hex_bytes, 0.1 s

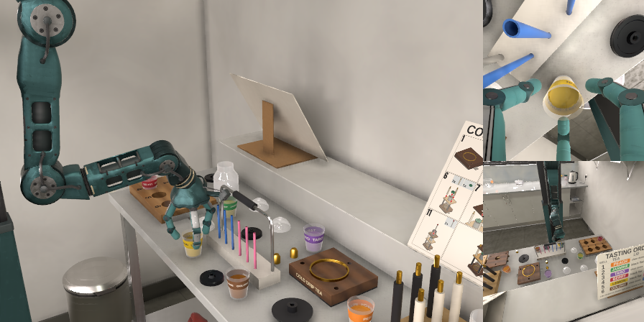R -145 681 1243, 0 100 0, -70 0 -72, 69, tips 0 -43 153, 37 21 153, -37 21 153. Base. Camera 736, -1 36 93, 100 3 0

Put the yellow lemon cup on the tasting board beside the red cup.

800800800800800800AF580082C8007DD7EA8018237EA801800800800
